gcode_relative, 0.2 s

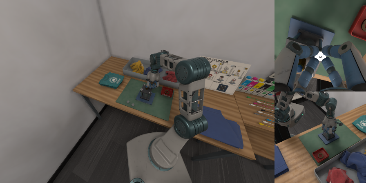R 545 -78 148, -1 0 -100, -85 -53 1, 16, tips 0 -17 157, 18 0 157, 0 18 157, -17 0 157. Base. Camera 16 149 733, 64 -12 -76, -18 -98 0

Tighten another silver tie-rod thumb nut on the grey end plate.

G91 G1 X0.0 Y0.0 Z0.0 A0.0 B0.0 C0.0 S17.8
M100 (thumb) 0.0 -16.2 7.1
M100 (index) 24.2 0.0 12.1
M100 (middle) 0.0 25.2 13.1
M100 (ring) -23.2 0.0 12.1
